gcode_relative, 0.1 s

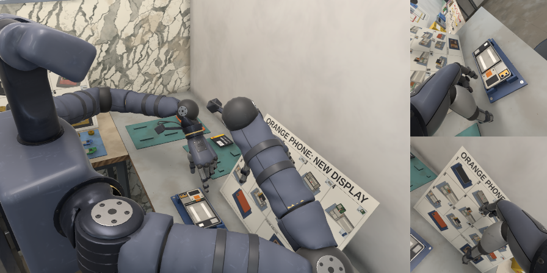R 476 -181 238, 0 0 -100, 100 0 0, 96, tips 15 -12 123, 21 106 124, 4 106 125, -13 107 122, -28 104 102. L 465 46 60, 4 -1 -100, 21 98 0, 58, tips 15 3 124, 15 -97 125, 6 -43 74, -9 -41 66, -21 -39 59. Base. Camera -48 -591 749, 54 65 -54, 78 -63 2

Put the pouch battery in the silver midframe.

T2 G91 G1 X18.4 Y15.6 Z0.6 A-0.3 B-1.5 C0.7 S58.1
